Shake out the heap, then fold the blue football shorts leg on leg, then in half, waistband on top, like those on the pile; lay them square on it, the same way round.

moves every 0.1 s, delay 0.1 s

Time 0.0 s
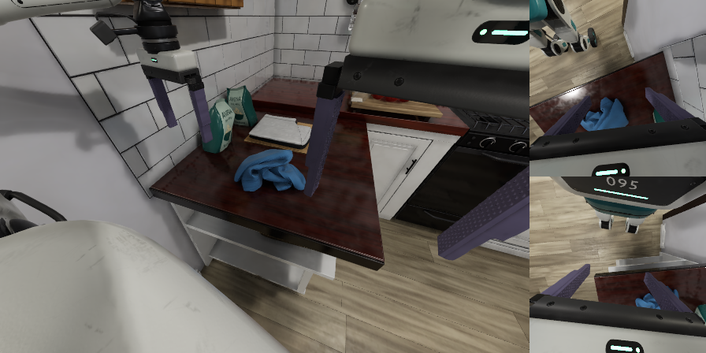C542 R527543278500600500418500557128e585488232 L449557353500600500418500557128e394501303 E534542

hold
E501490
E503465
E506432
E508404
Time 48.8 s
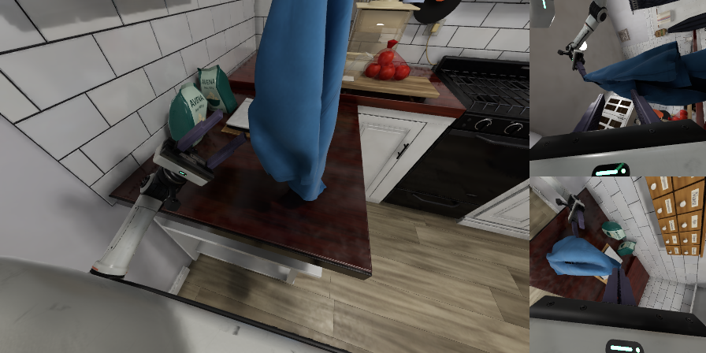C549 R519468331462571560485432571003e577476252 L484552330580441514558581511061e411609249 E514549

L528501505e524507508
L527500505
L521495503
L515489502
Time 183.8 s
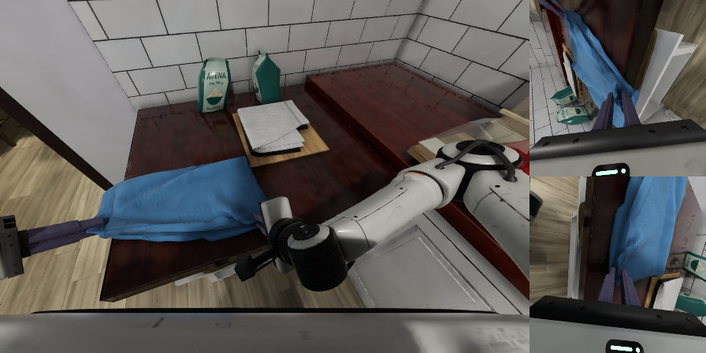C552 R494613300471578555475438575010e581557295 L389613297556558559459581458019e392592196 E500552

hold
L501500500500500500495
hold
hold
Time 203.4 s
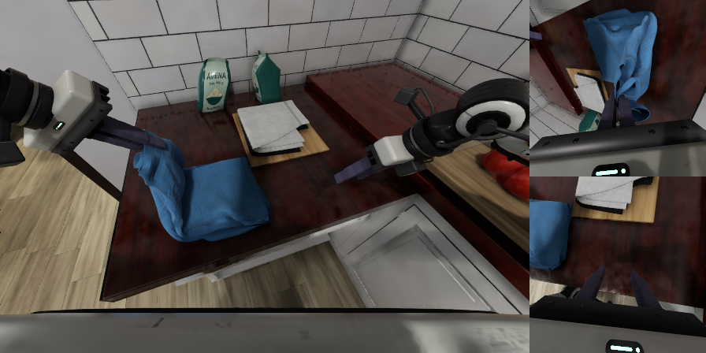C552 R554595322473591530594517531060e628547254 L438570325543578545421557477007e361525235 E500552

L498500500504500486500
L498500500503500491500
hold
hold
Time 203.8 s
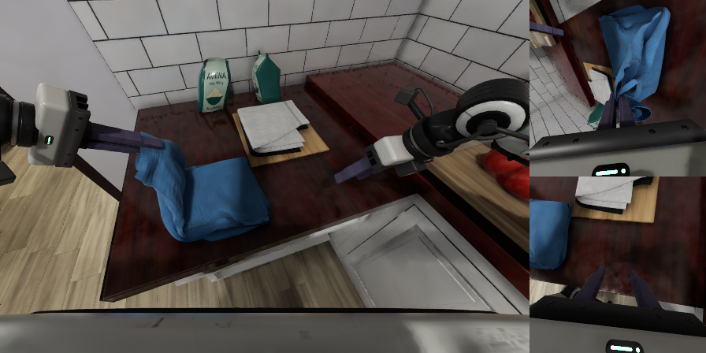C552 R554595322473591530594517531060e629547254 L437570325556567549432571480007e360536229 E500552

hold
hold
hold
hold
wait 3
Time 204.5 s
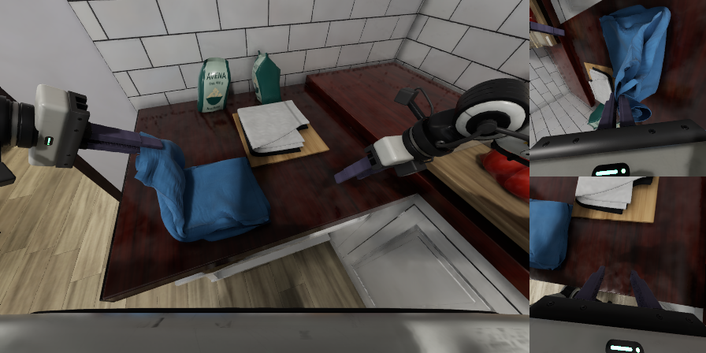C552 R554595322473591530594517531060e628547254 L437570325556567549432571480007e359536229 E500552

hold
Le500502500
Le500502500
Le500501500
Re500500499 Le501519504
Le502531505
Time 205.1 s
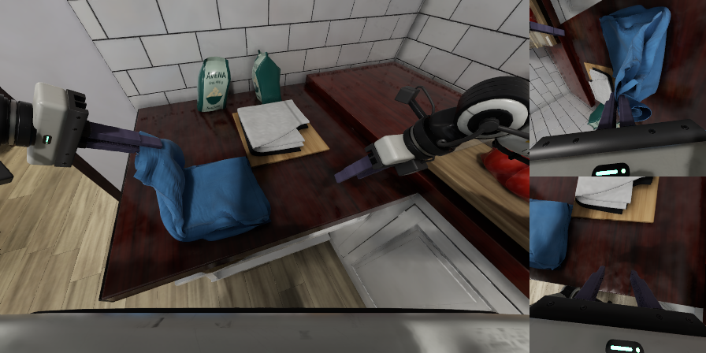C552 R554594322473591530594517531060e628547254 L437570325555567549432570480007e359537229 E500552

L503499500e505541511
Le507545514
Le506528511
hold
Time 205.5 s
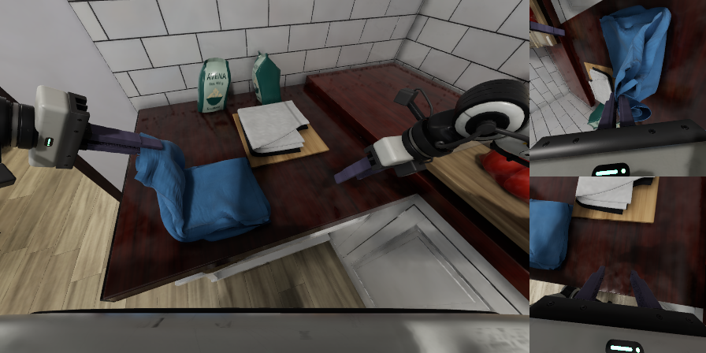C552 R554595322473591530594517531060e628547254 L437570325556567549432571480007e362552233 E500552

hold
hold
hold
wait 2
L504500501499500503500e501498510
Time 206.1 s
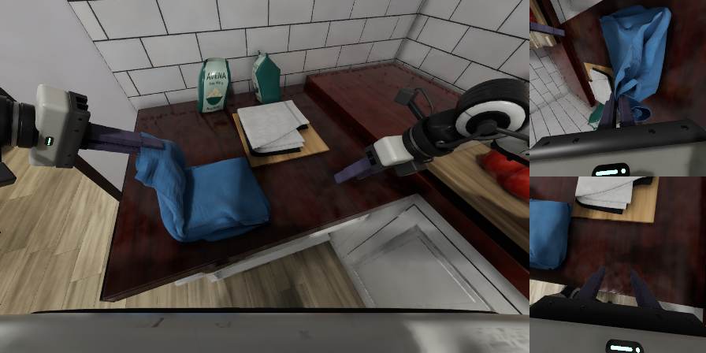C552 R554595322473591530594517531060e628547254 L437570325556567549432571480007e362552233 E500552

L506500502497500507500
L506500502497500509500
L506501502497500511500
L508501502496501514500
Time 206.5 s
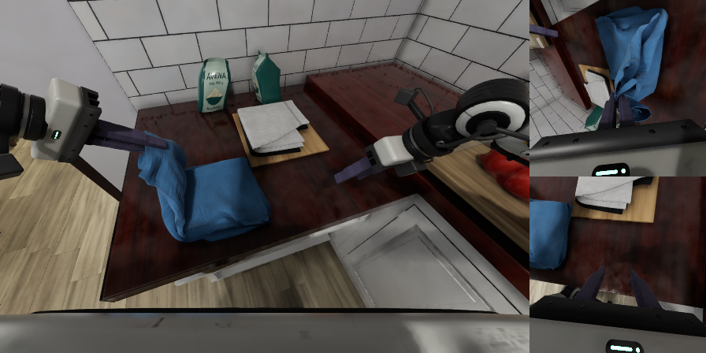C552 R554595322473591530594517531060e628547254 L439571325548575546425562477007e364554245 E500552

L510500504495500516500
L511499504495500517500e524496553
L508498503497500513500
L503498501499500506500
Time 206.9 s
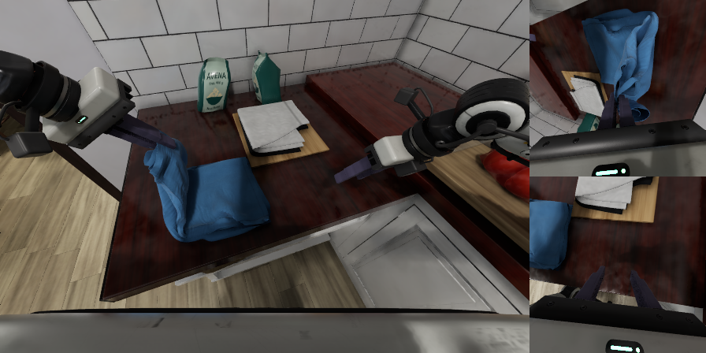C552 R554595322473592530594517531060e628547254 L443571327528587540412540474007e374554266 E500552

hold
hold
hold
hold
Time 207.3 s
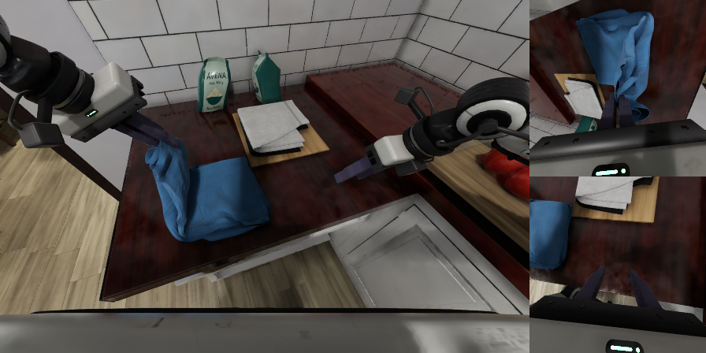C552 R554595322473591530594517531060e628547254 L444570327526588540411538474007e374554267 E500552

L505503501498500507500e510494516
L510506503496500514500e519486531
L512505504495500516500e523481534
L511505503495500516500e524480531
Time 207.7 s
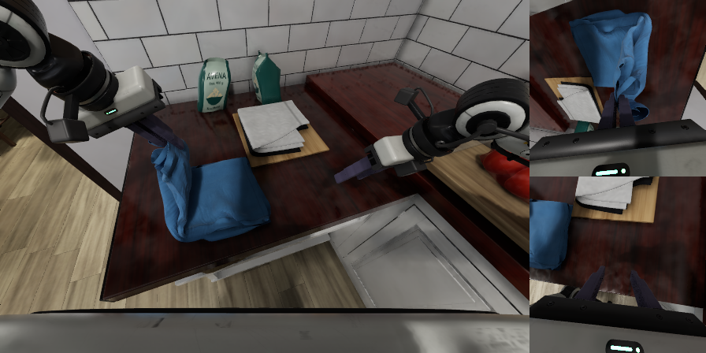C552 R554595322473592530594517531060e628547254 L447573328511593535406521473007e381549277 E500552

L510505503496501516500e527479529
L511506503496501516500e527481526
L513508503496500514500e528482523
L514511504497500513500e528483520
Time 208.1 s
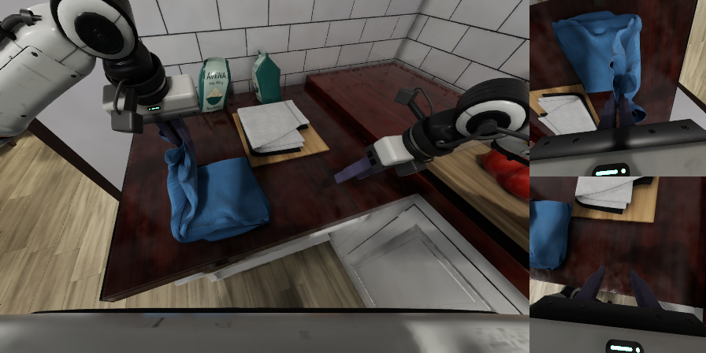C552 R554595322473591530594517531060e628547254 L452576329489595529404497473007e394540289 E500552

L515513504497500512500e528483518
L516513504497501512500e530484516
L516513504497501512500e533484515
L516514504496500512500e533485513
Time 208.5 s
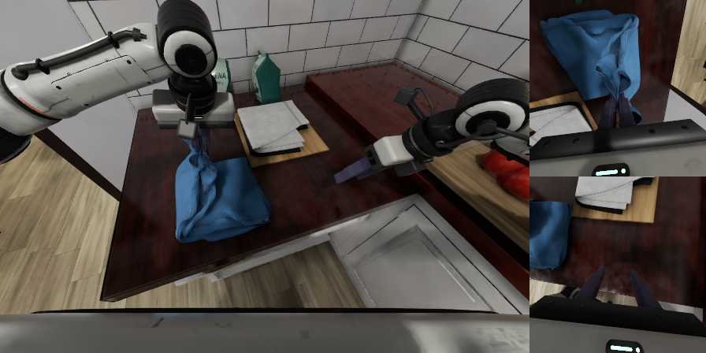C552 R554595322473591530594517531060e628547254 L459582331470592524406477474007e408533296 E500552

L519519505496500511500e537488512
L523523507497501510500e543489511
L524526507498501510500e548490509
L525525507498501510500e549489505
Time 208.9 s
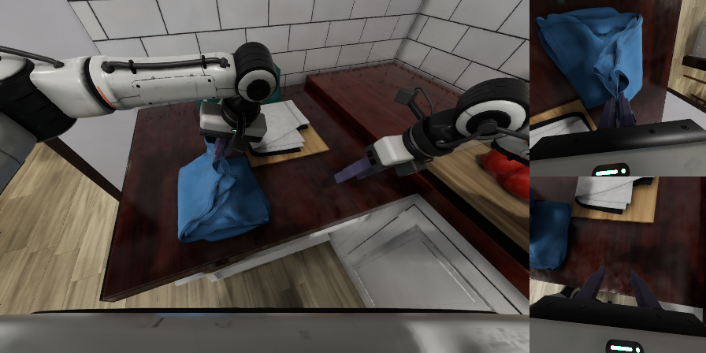C552 R554595322473591530594517531060e628547254 L468591334454587519412459476007e427528301 E500552

L524523507498501508500e547493502
L522522507498500506500e544496499
L521522506499500505500e541501497
L520519506499501504500e534508496
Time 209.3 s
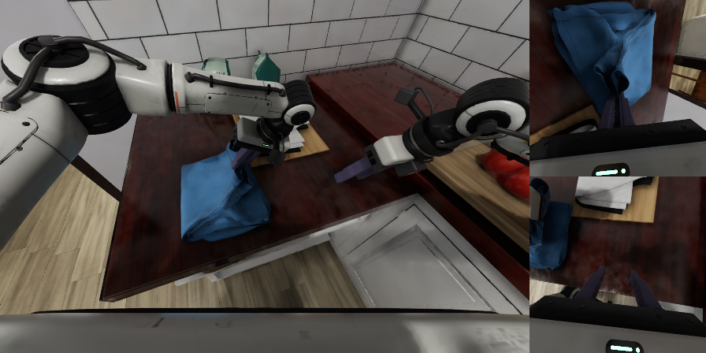C552 R554595322473591530594517531060e628547254 L478602337445582517417449477007e448526301 E500552

L513511503
L505504501
hold
hold
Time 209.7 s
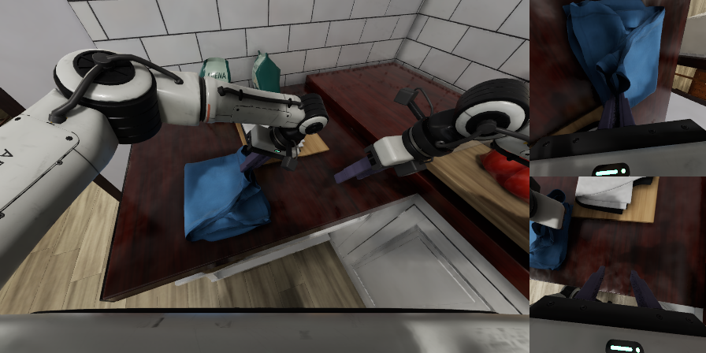C552 R554595322473591530594517531060e628547254 L482605338443581517418447478007e453529300 E500552

hold
hold
hold
L504502501
L508505502500500501500
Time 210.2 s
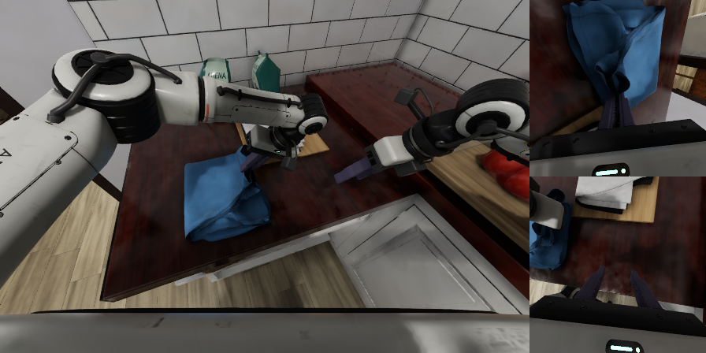C552 R554595322473591530594517531060e628547254 L482605338444581517418447478007e453529300 E500552

L509507502
L509507502500500501500
L509507502
L508506502500501501500
